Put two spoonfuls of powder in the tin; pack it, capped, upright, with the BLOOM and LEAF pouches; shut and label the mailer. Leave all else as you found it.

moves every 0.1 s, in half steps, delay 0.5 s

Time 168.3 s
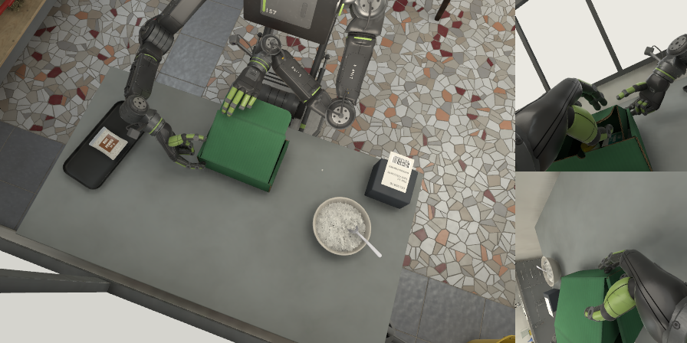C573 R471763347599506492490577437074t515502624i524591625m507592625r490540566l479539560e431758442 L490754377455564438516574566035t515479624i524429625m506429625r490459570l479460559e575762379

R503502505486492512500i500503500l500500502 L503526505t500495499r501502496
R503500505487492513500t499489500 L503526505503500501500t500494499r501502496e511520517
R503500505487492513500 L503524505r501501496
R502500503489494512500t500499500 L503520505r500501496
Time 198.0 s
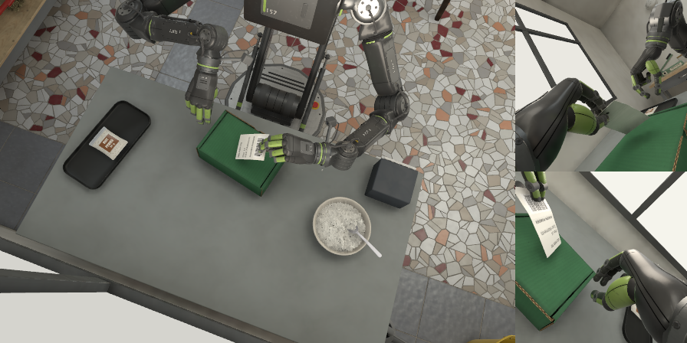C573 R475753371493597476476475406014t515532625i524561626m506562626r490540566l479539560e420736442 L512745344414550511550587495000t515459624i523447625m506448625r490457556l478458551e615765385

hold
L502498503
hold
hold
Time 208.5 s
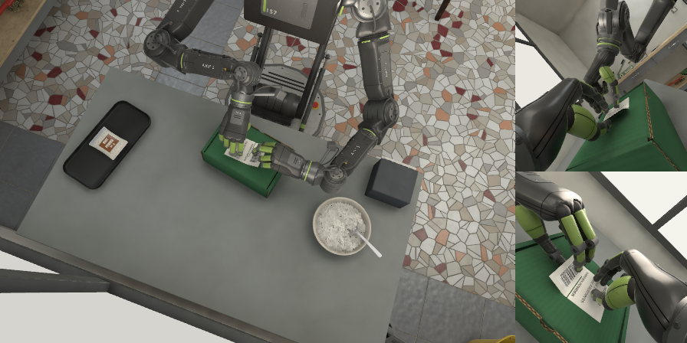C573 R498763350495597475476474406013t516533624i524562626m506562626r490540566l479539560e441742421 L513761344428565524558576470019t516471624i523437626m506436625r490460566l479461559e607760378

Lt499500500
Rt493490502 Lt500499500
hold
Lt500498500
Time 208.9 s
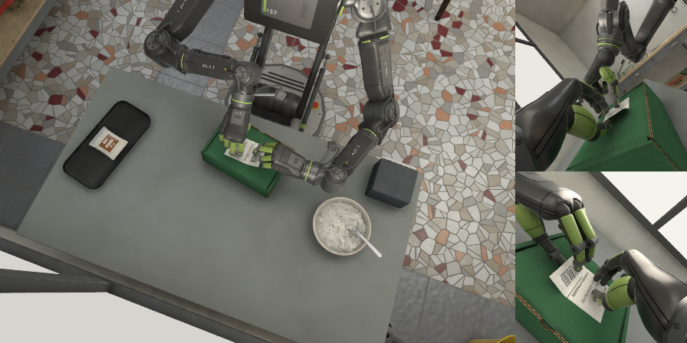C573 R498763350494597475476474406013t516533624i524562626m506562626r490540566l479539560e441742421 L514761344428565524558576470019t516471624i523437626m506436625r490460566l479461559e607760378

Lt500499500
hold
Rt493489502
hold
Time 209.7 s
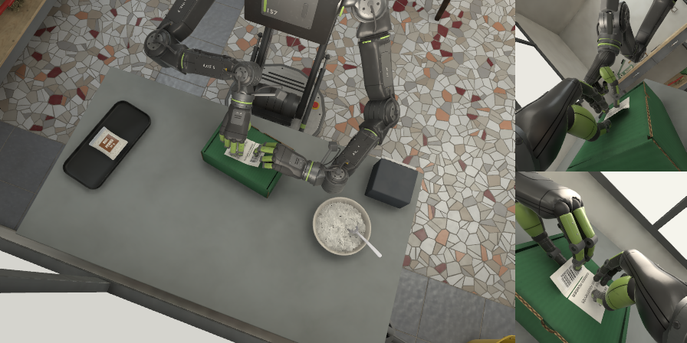C573 R498762350494597475476474406013t515533624i524562626m506562626r490540566l479539560e441742421 L514761343428565523558576470019t515470624i523437626m506436625r490460566l479461559e608760378

R492520506
R490522507t492488501 L500498500
L504498499
R489522505 L508498497
Rt492486502 L508498497
Rt491485502 L508498497
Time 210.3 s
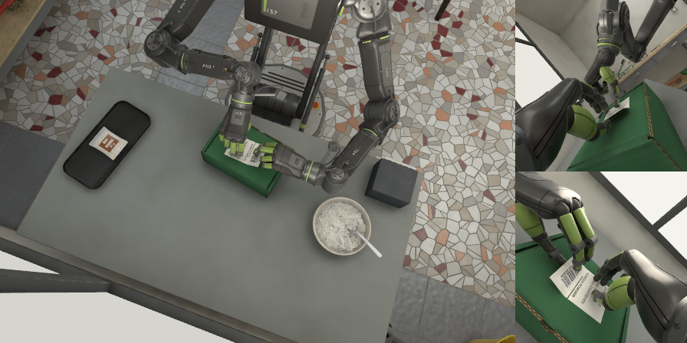C573 R498762350495597475476474406013t515533624i524562626m506562626r490540566l479539560e441742421 L514761343428565523558576470019t515470624i523437626m506436625r490460566l479461559e607760378

L509498499
Rt491484502 L509500499
L508500497
Rt490484502
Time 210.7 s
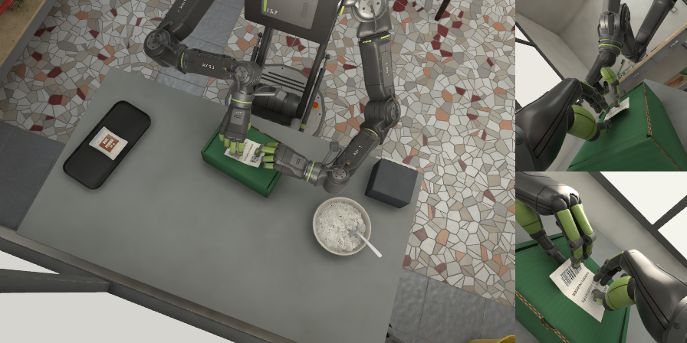C573 R498763350495597474476474406012t516534624i524562626m506562626r490540566l479539560e440742422 L515761343428565523558576470019t515470624i523437626m506436625r490460566l479461559e608760378

L500498500
Rt490483502
L498498501
hold
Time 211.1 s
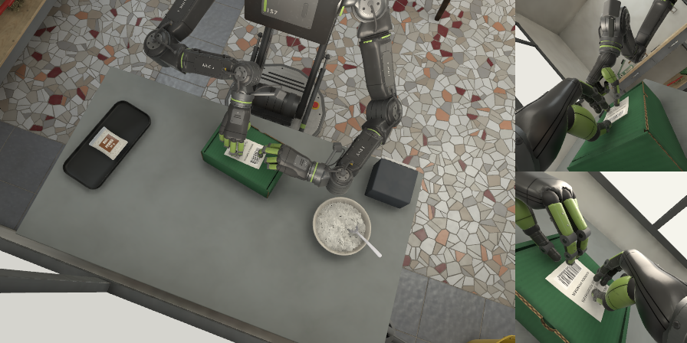C573 R498763350495597474476474406012t516534624i524562626m506562626r490540566l479539560e440742422 L518761342428565523558576470019t515470624i523437626m506436625r490460566l479461559e609760378

hold
hold
Rt489482502
hold
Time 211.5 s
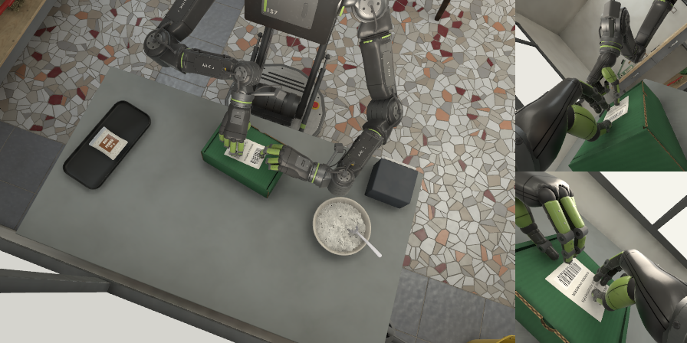C573 R498763350495597474476474406012t516534624i524562626m506562626r490540566l479539560e440742422 L518761342428565523558576470019t515470624i523437626m506436625r490460566l479461559e610759378

hold
R495506503t489482501 L516476494
R501492502 L538452489t500506500i500493500m500494500
R521486488501498502500 L556430484t500510500i500489500m500489500
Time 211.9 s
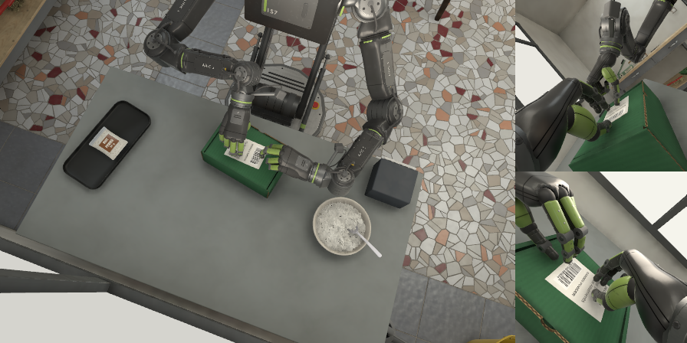C573 R498763350495597474476474407012t516534624i524562626m506562626r490540566l479539560e440742422 L518761342428565523558576470019t515470624i523437626m506436625r490460566l479461559e610759378

R542486476501496502500t497492500e535484469 L566420484
R551486468498494501500t505506501e543482466 L571414484
R550490466t508513500 L566420484
R533502478500498500500t509514500 L539448490
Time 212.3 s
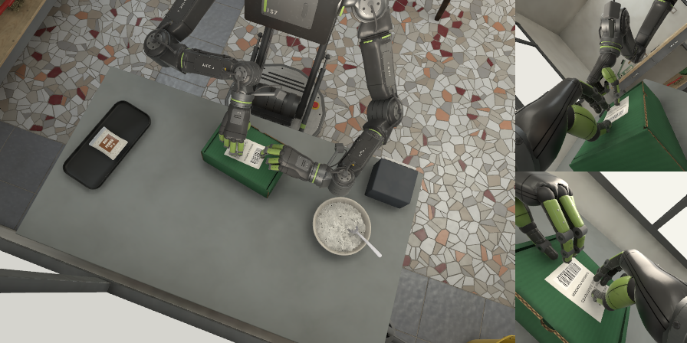C573 R498762350495597475476474406015t513531624i524562626m506562626r490540566l479539560e440742421 L520760341428565524558576470019t515470624i523437626m506436625r490460566l479461559e610759378

R515514490500498500500t505510499
R503520498t503505499 L497498502
R499518503t501502499
R499514503 L499498503
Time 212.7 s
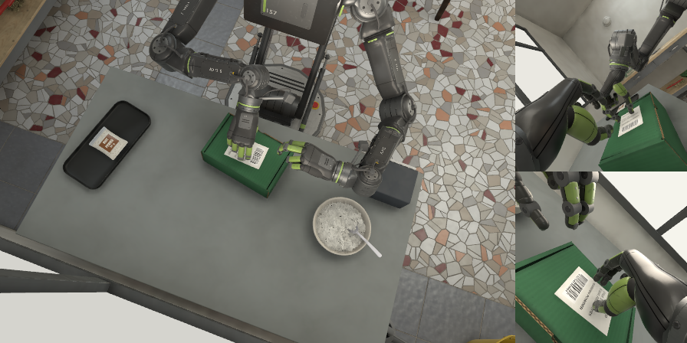C573 R505760345494597476478475406029t506518625i524562626m506562626r490540566l479539560e447739416 L533744337428565523558575470038t515480624i523426626m506426625r490460566l479461559e618751376

R498508501t501499500
R497490499
R493468504t502491501i500506500m500506500
R477448523t501485501i500513500m500513500
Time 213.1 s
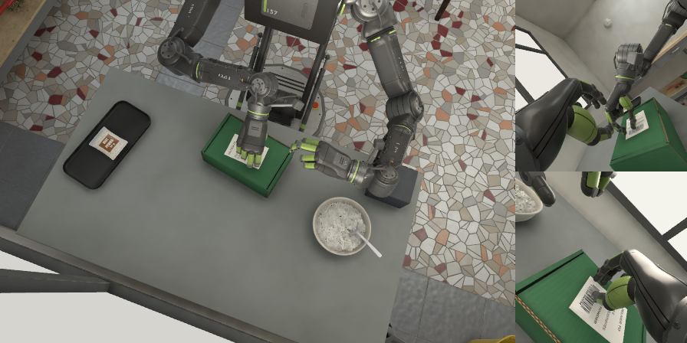C573 R510762342494597476480475405014t514532625i524562626m506562626r490540566l479539560e452740413 L538737335428565523558576470040t515480624i523426626m506425625r490460566l479461559e619747375

R454444543t500487500e452474518
R435448558t500493500
R428454565
R427456566
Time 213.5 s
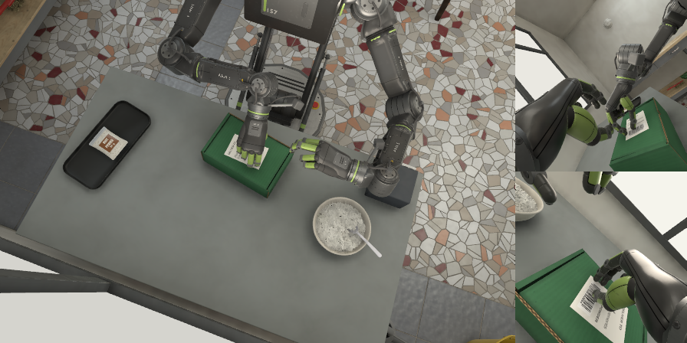C573 R510762342494597476480475405013t515533624i524562626m506562626r490540566l479539560e452740413 L538737335428565523558576470040t515480624i523426626m506425625r490460566l479461559e619747375

R425456565
R425456565
R427456566e436478562
R425456568e439472570
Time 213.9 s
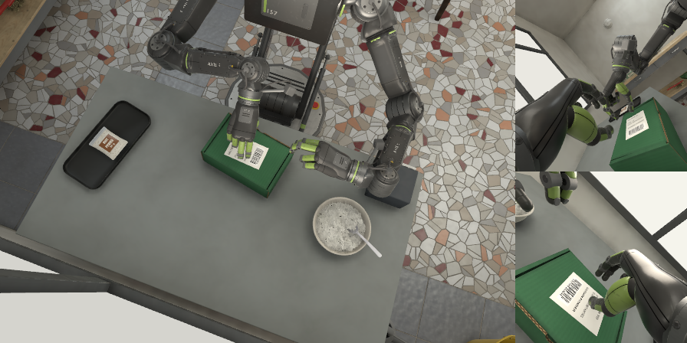C573 R502752349494597475480475405039t515520624i524574626m506574626r490540566l479539560e443736417 L538737335428565523558576470040t515480624i523426626m506425625r490460566l479461559e620747375

R430458564500500500500 Le494502499
R457472541
R486490514
hold
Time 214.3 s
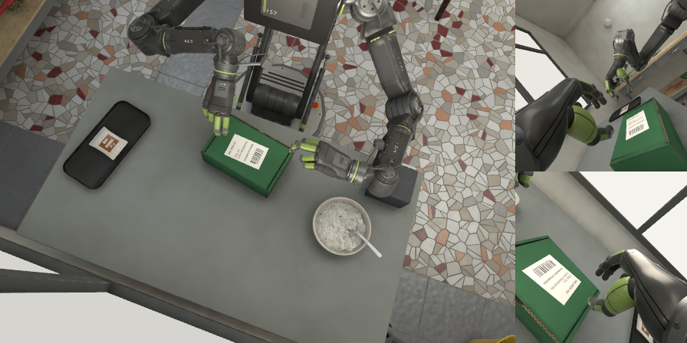C573 R486743362494597475480474405040t515519625i524574626m506575626r490540566l479539560e430733428 L538737335428565523558576470040t515480624i523426626m506425625r490460566l479461559e620747375

hold
hold
hold
L501496504
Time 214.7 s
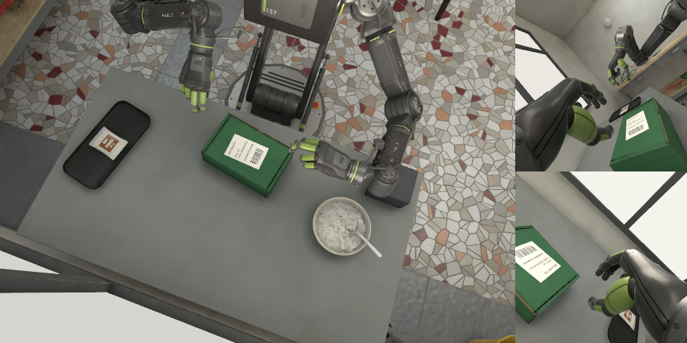C573 R473735375494597475480474406040t515519625i524574626m506575626r490540566l479539560e419729441 L538737336428565523558575470040t515480624i523426626m506425625r490460566l479461559e619748375

R499498503
hold
hold
hold
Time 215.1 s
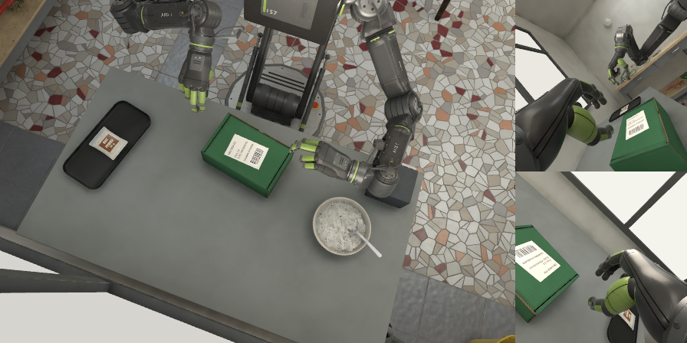C573 R473735374494597475480475405040t515519625i524574626m506575626r490540566l479539560e419728441 L538737335428565523558576470040t515480624i523426626m506425625r490460566l479461559e619748375

hold
hold
hold
hold
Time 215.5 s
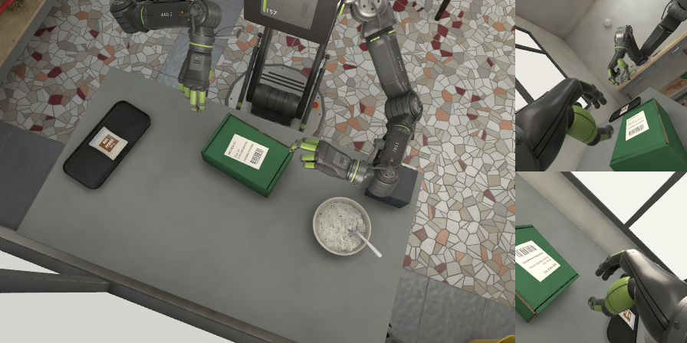C573 R473735374494597475480475405040t515519625i524574626m506575626r490540566l479539560e419728441 L538737335428565523558576470040t515480624i523426626m506425625r490460566l479461559e619748375

hold
hold
hold
hold
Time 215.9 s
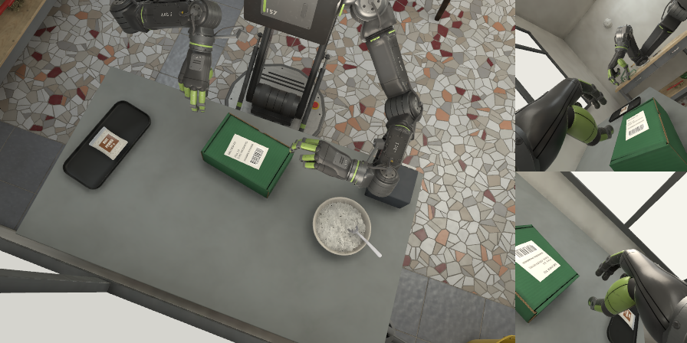C573 R473735374494597475480475405040t515519625i524574626m506575626r490540566l479539560e419728441 L538737335428565523558576470040t515480624i523426626m506425625r490460566l479461559e619748375

hold
hold
hold
hold
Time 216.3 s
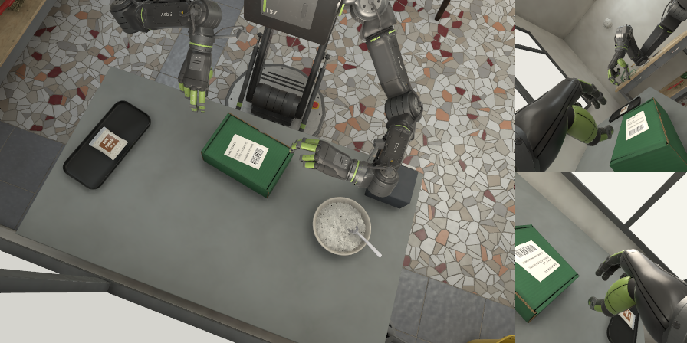C573 R473735374494597475480475405040t515519625i524574626m506575626r490540566l479539560e419728441 L538737335428565523558576470040t515480624i523426626m506425625r490460566l479461559e619748375

done
